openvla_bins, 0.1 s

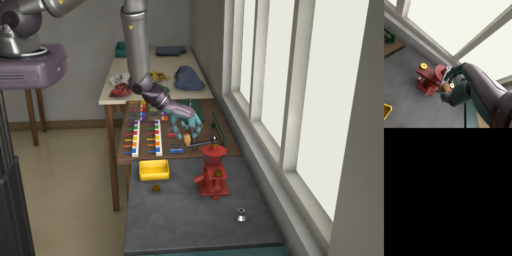R -18 23 1353, 16 92 36, 98 -18 3, 32, tips 15 24 124, 24 70 125, 7 70 125, -10 40 66, -21 39 60. Base. Camera 751, 0 -92 -38

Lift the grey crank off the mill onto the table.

128 129 128 128 128 128 63 128 129 128 128 126 128 128 126 128 128 128 128 128 128 128 128 128 128
